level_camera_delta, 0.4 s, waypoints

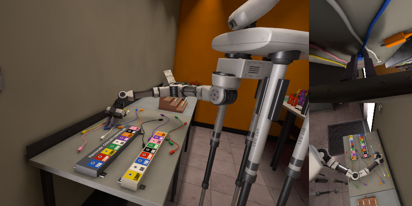R -252 432 923, -28 69 -67, 92 0 -38, 17. Base. Camera 449, 2 27 96, 100 -8 0

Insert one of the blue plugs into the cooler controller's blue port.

R501489499501498501493 B500500500
